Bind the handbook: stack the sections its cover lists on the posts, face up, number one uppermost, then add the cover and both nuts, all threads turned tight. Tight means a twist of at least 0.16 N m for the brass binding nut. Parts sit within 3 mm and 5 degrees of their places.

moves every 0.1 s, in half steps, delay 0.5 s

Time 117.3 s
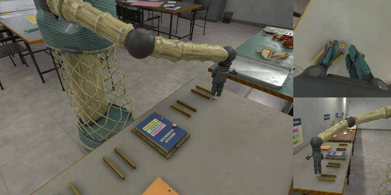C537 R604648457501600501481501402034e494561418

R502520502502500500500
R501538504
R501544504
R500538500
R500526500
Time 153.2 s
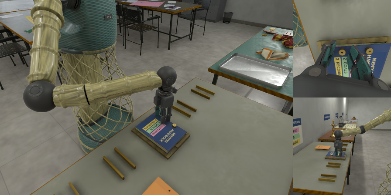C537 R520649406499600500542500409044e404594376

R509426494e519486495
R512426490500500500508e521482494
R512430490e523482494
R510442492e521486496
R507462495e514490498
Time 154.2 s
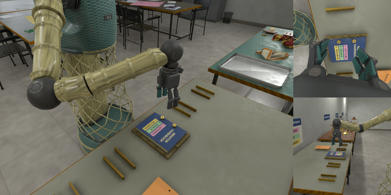C537 R523619403500600500542500409080e410590375

R500500500
hold
hold
hold
hold
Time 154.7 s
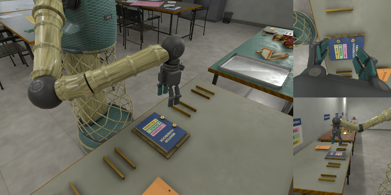C537 R523616402500600500542500409080e411589375

hold
hold
hold
hold
hold
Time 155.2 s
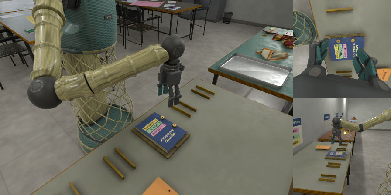C537 R523616402500600500542500409080e411589375

done
